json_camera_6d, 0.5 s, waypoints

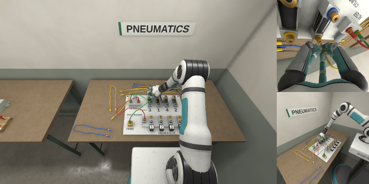R 109 21 1067, -51 29 81, -71 -68 -20, 9, tips 0 -9 144, 9 -2 145, 9 10 144, -9 12 143, -9 -3 145. Base. Camera 933, 0 -64 -77
{"arm": {"position": [0.109, 0.021, 1.067], "rotation": [-0.494, 0.675, -0.548, -0.705, -0.680, -0.201], "gripper": 0.009, "thumb": [0.000, -0.009, 0.144], "index": [0.009, -0.002, 0.145], "middle": [0.009, 0.010, 0.144], "ring": [-0.009, 0.012, 0.143], "little": [-0.009, -0.003, 0.145]}, "base": [0.000, 0.000, 0.000]}

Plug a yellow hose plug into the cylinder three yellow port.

{"arm": {"position": [0.110, 0.030, 1.078], "rotation": [-0.495, 0.674, -0.547, -0.704, -0.681, -0.202], "gripper": 0.035, "thumb": [0.003, 0.014, 0.127], "index": [-0.034, 0.008, 0.095], "middle": [-0.027, -0.019, 0.091], "ring": [0.025, -0.016, 0.097], "little": [0.036, 0.005, 0.086]}, "base": [0.000, 0.000, 0.000]}
